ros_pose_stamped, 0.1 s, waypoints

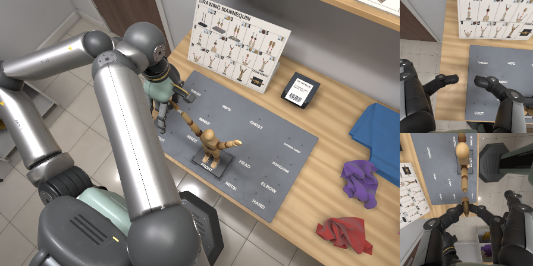R 428 107 455, -1 -3 -100, -100 -1 1, 5, tips 0 -12 144, 23 78 145, 0 10 146, -23 84 143. L 597 343 263, 50 0 -87, 0 -100 0, 26, tips 0 23 129, 23 -100 132, 0 -21 131, -23 -103 129. Base. Camera 256 -161 1049, 22 25 -94, 55 -83 -9
right_pose: {position: {x: 0.4284, y: 0.1071, z: 0.4553}, orientation: {x: 0.711, y: -0.703, z: 0.008, w: 0.013}}
right_gripper: {position: 0.0045}
right_thumb: {thumb_x: 0.0000, thumb_y: -0.0125, thumb_z: 0.1438}
right_index: {index_x: 0.0230, index_y: 0.0780, index_z: 0.1451}
right_middle: {middle_x: 0.0000, middle_y: 0.0098, middle_z: 0.1458}
right_ring: {ring_x: -0.0230, ring_y: 0.0838, ring_z: 0.1432}
left_pose: {position: {x: 0.5971, y: 0.3433, z: 0.2631}, orientation: {x: 0.966, y: -0.002, z: 0.259, w: 0.002}}
left_gripper: {position: 0.0264}
left_thumb: {thumb_x: 0.0000, thumb_y: 0.0230, thumb_z: 0.1287}
left_index: {index_x: 0.0230, index_y: -0.0999, index_z: 0.1316}
left_middle: {middle_x: 0.0000, middle_y: -0.0211, middle_z: 0.1307}
left_ring: {ring_x: -0.0230, ring_y: -0.1027, ring_z: 0.1289}
base: {forward: 0.0000, left: 0.0000, turn_left: 0.000}

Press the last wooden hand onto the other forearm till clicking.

right_pose: {position: {x: 0.4301, y: 0.0992, z: 0.4526}, orientation: {x: 0.708, y: -0.706, z: 0.001, w: 0.021}}
right_gripper: {position: 0.0000}
right_thumb: {thumb_x: 0.0000, thumb_y: -0.0025, thumb_z: 0.1398}
right_middle: {middle_x: 0.0000, middle_y: -0.0075, middle_z: 0.1378}
right_ring: {ring_x: -0.0230, ring_y: 0.0896, ring_z: 0.1390}
left_pose: {position: {x: 0.5972, y: 0.3432, z: 0.2629}, orientation: {x: 0.966, y: -0.004, z: 0.258, w: 0.004}}
left_gripper: {position: 0.0266}
left_thumb: {thumb_x: 0.0000, thumb_y: 0.0229, thumb_z: 0.1288}
left_index: {index_x: 0.0230, index_y: -0.1037, index_z: 0.1277}
left_middle: {middle_x: 0.0000, middle_y: -0.0212, middle_z: 0.1307}
left_ring: {ring_x: -0.0230, ring_y: -0.1018, ring_z: 0.1296}
base: {forward: -0.0002, left: 0.0000, turn_left: 0.000}
